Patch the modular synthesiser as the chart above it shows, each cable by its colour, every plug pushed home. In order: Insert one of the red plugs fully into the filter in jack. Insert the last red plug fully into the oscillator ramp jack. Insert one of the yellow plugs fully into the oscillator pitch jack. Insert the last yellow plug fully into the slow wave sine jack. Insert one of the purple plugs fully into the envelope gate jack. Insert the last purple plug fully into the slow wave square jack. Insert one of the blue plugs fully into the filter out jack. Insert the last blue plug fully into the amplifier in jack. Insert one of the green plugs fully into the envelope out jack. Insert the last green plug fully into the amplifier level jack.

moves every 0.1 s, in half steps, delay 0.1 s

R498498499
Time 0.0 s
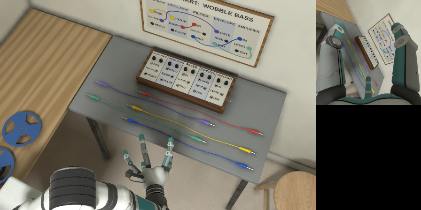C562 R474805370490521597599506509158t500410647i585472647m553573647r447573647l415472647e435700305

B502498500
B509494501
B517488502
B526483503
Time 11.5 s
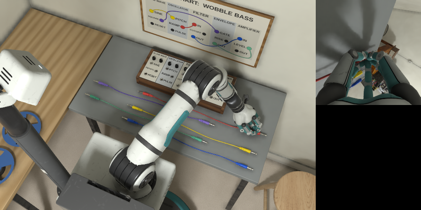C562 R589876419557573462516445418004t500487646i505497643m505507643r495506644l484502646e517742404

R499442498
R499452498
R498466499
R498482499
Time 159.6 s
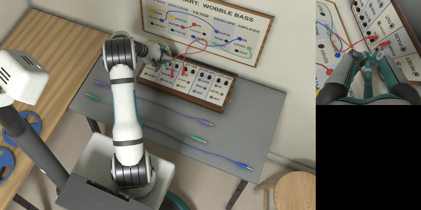C562 R493846497570569517435552555003t500487647i508496645m506506644r495506644l483503647e455725417

R483528516513510504500
R492512506508504502500i488506491m492490492l521498489
R498504501t500514492i487506490m491489491r508490491l522498488
Ri486506490r508489491
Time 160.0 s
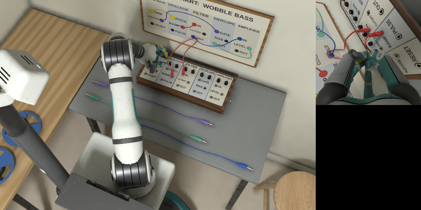C562 R490851501570569518438545564004t500487647i508496645m506506644r495506644l483503647e453732421

hold
Rt500515492r509489491
hold
hold
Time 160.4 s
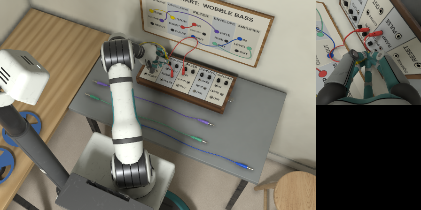C562 R489851501570569519438545564003t500487647i507496644m506506644r495506644l483503647e453732421

hold
Rt500513492i488506492m492490492r508490492l521498489
R503498497t500513493i489506493m492491493r507491493l520498490
Rt500512493i490505493m493492494r506492494l519497491
hold
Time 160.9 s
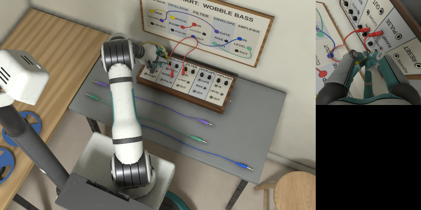C562 R490851501570569519438545564004t500487647i508496645m506507644r495506644l483503647e453732421

R501498496i490505493m493492494r506493494l518497491
Rt500510494i491505494m494493495r505494495l517497492
Rt500507496i496503497m497497498r502498498l512495495
hold
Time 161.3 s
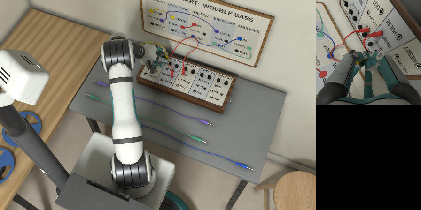C562 R490851501570569519438545564004t500487647i508496645m506507644r495506644l483503647e453732421

R501502496499500502500r503497498l513496495
R499506496l513496495
R499510496t500507497i496503498m497497498r502498499l512496496
R499510496
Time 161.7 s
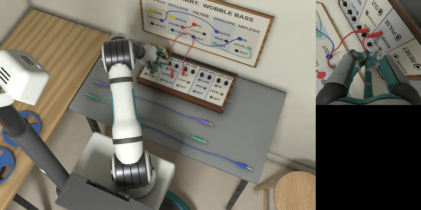C562 R490853500569570518438545564005t500487647i509496645m506508645r495506644l482502647e453732421

R500510494499500502500
R502508494t500506497m497497498
R503508497i497502498m497498498r502499499l511495496
R504508501t500505497m498498498r501499499l510495496
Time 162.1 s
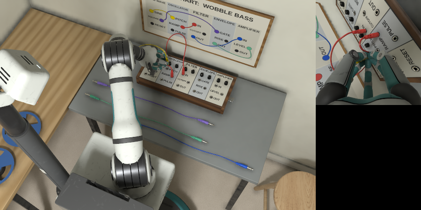C562 R490855500569570518437545564005t500487648i509496646m507508645r494507645l482502648e453733421

R503508503
R502508501
R501508496500500500500m498498499
R499510496t500507497i496502498m497497498r502498499l512496496
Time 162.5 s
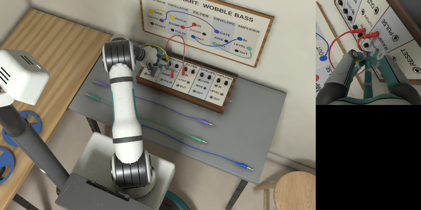C562 R490857501569570518438545564006t500486647i509496645m507508645r494507644l482502647e453735422

R501512496t500509496i494503497m495495497r504496498l514497495
R503512497t500510495i492504495m494493495r505495496l516498493
R503512497i492504495m494492495r505495496
R501510498t500504498i496501498m496495497r501500500l507501496
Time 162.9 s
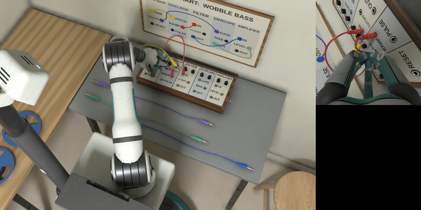C562 R490859500569570518438545564002t500490646i508498645m507509646r497504643l488497646e453736423

R499508498t500502499i499500500m498498499r498503502l503500498
Rt500498501i503499502m500500501r496505504l501500501
Ri503498502r497505503l502500500
R503500497t500499500i501499501
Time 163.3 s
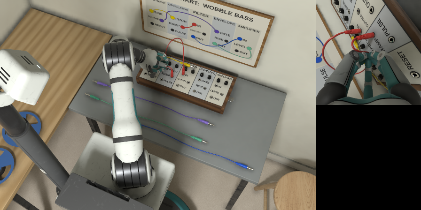C562 R490861501569570518438545564007t500488647i510497646m508511648r495507645l487496647e453738424

Rm499498499
R501498498t500500499i501500500m499499499r499501500l501501499
R501496498t500496499i504498500m501502499r497504500l497499499
R502498499t500492499i507497500m504505499r495506500l494498499
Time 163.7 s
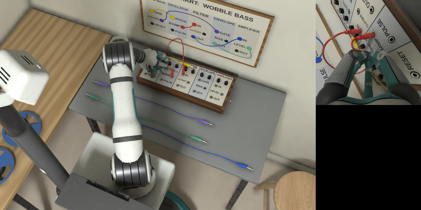C562 R489861501569570518438545564010t500487647i511497647m508511648r493510646l488496647e453738424

R505498497t500487499i510497500m506507499r494508500l491497500
R505498497t500486500i509497500m506507500r495508501l491497501
R507498498t500488500l494498500
R509500498t500491501l497499500
